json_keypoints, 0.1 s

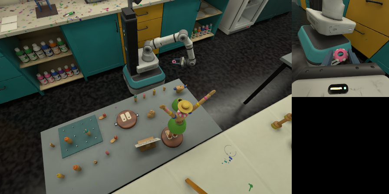R 358 -148 398, -70 66 -27, 57 75 34, 48. Base. Camera -549 -1325 1662, 23 52 -82, 92 -39 1
{"arm": {"points": [442.1, -227.7, 430.4, 338.3, -174.0, 386.6, 377.6, -123.0, 409.7]}, "base": [0.0, 0.0, 0.000]}

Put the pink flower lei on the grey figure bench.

{"arm": {"points": [425.1, -269.7, 471.6, 321.8, -222.7, 422.8, 350.4, -175.7, 442.4]}}
